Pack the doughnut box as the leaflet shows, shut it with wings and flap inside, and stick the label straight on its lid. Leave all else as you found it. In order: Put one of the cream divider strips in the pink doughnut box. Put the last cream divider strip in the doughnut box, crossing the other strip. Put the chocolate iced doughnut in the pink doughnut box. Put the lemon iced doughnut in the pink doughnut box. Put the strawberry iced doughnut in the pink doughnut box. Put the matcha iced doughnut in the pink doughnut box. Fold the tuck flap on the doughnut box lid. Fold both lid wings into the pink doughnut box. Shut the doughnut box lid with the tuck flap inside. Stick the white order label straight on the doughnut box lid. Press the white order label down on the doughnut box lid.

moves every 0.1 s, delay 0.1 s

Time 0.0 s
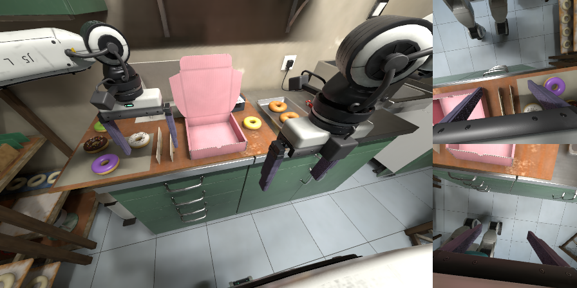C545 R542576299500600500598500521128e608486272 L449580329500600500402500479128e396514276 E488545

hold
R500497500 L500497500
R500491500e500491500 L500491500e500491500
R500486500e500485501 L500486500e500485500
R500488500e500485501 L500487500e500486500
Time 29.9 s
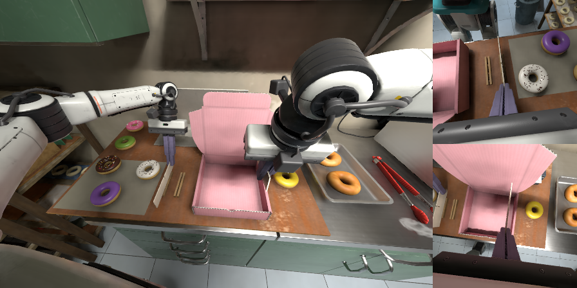C542 R527577308502597526600500492002e598510269 L453607344497591459400500508002e407537315 E516542

L505470488503486494500
L510471483504478493500
L515473479504471493500
L521476480504467495500
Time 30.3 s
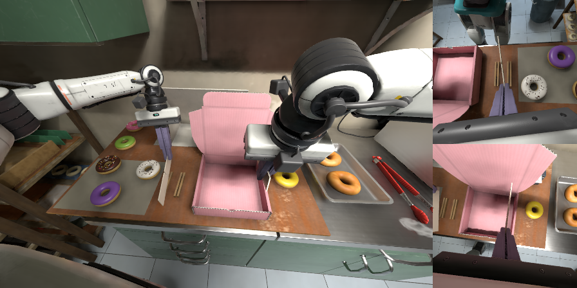C542 R527576308502597526600501492002e598510269 L456594340512593465401508487002e396532309 E516542

L526480482503465498500
L530484484502465501500e490490490
L533489486501465503500
L535495489499465503500
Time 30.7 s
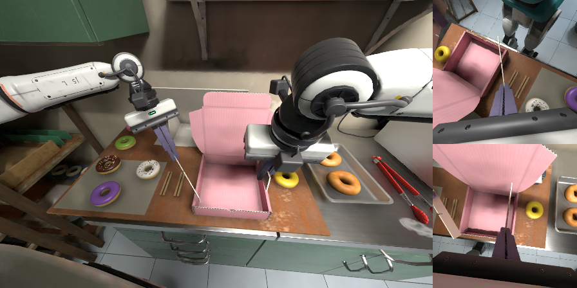C542 R527576308502597526600500492002e598510269 L466585332528594482420513441002e386529301 E516542

R500501500 L537501491498465501500
R498502500 L538509492496465498500
R495506500501500500500 L538517494494467496500
R486514500501500501500 L533526496493473494500e510507509
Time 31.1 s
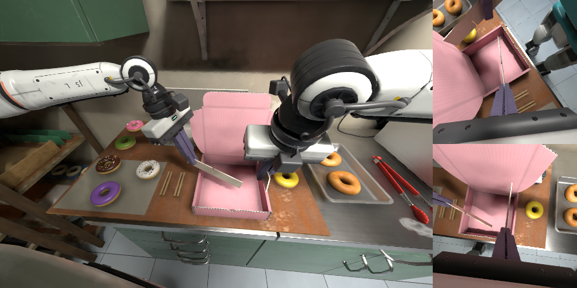C542 R527577308502597526600500492002e597510269 L482586327531595496461509408002e391526304 E516542

R477523500502500502500 L525533498493480493500e506511506
R471531503505500501500 L515535500495488494500e502513503
R469535509509499500500 L506534501497495496500
R475534514512499499500 L501529501
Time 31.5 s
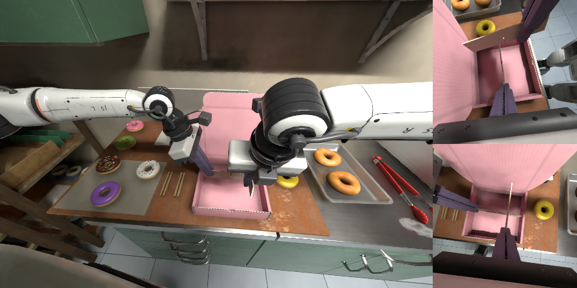C542 R518586309501595530600502492002e591514275 L494599326540592497491501400002e394530308 E516542

R484529517513500498500 L500523501
R492524512509500498500 L500515500
R498519505505500499500 L500509500
R500512501 L500504500
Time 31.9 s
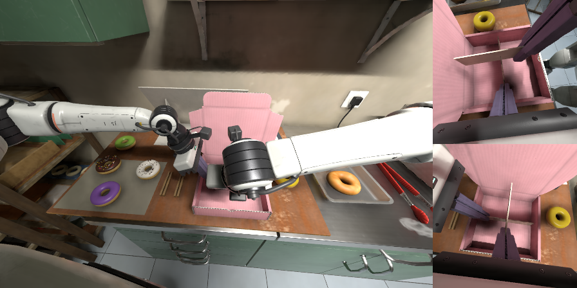C542 R510598315503590544600500493002e580519281 L494608326541591497492500400002e395534308 E516542

R500507500
hold
hold
hold
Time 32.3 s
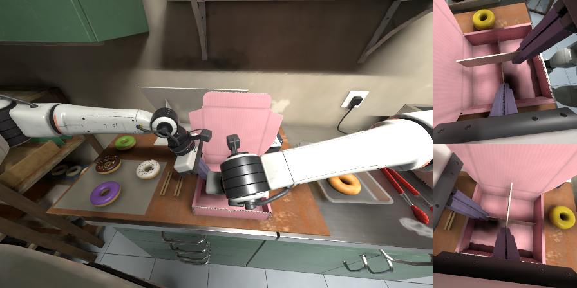C542 R510603315503589546600500493002e579521282 L494610326541591497492500400002e395535308 E516542

R500501500 L500500500500500500515
R500503500499501500500 L500500500500500500509
R500506500
R500508501
R500510501
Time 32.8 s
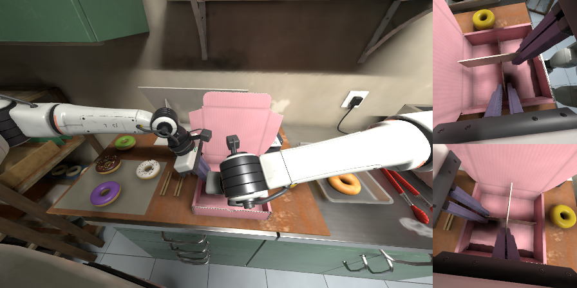C542 R510605315504589545600500492002e579522282 L494610326541591497492500400017e395535308 E516542

R500511500
R500512500
R500512500
R500510500
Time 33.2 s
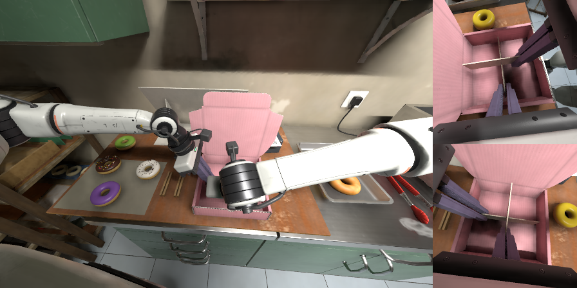C542 R510609315504589545600500492002e578525283 L494610326541591497492500400011e395535308 E516542

R500509500499500500500
R500507500
R500504500
hold
